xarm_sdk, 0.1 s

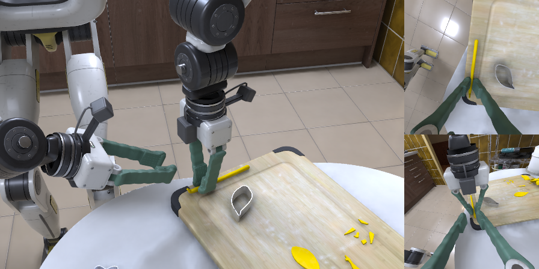R 540 238 850, -28 82 -50, 95 32 0, 25. L 520 318 782, 0 0 -100, 95 32 0, 5. Camera 1139 188 1374, -78 16 -61, 19 98 1
right.set_servo_cartesian([540.4, 238.4, 850.3, -179.7, -60.1, 108.6])
right.set_gripper_position(168)
left.set_servo_cartesian([519.6, 317.8, 782.2, -180.0, -0.2, 108.7])
left.set_gripper_position(32)

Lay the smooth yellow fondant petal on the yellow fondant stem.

right.set_servo_cartesian([540.4, 238.4, 850.0, -179.7, -60.1, 108.6])
left.set_servo_cartesian([519.6, 317.9, 782.7, -179.9, -0.1, 108.7])
left.set_gripper_position(108)
